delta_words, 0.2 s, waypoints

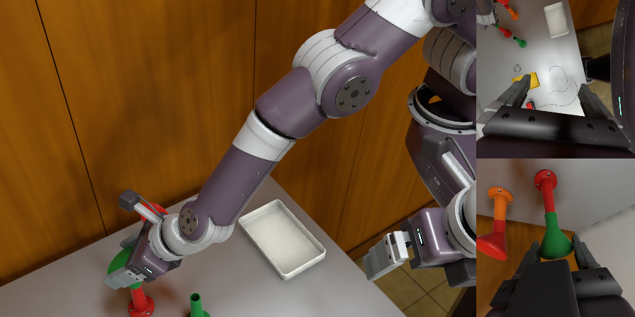R -198 727 485, -69 71 15, -22 -1 -98, 63. L 206 498 332, -16 94 31, 98 11 15, 94. Camera 872, 0 70 71, 100 0 0

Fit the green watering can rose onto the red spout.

R right 2 down 14 tipaway 1 close 10 L right 0
